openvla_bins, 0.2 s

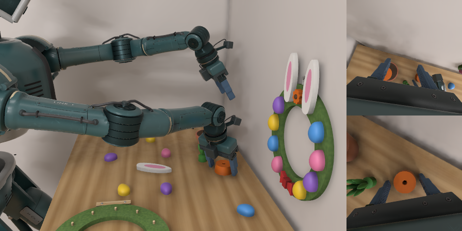R 156 163 1043, 23 80 56, 75 22 -62, 75. L 179 -77 1105, 50 78 38, 19 33 -93, 71. Base. Camera 1317, 0 -94 -33

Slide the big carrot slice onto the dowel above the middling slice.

128 128 128 128 128 127 168 128 128 128 128 128 128 164 128 128 128
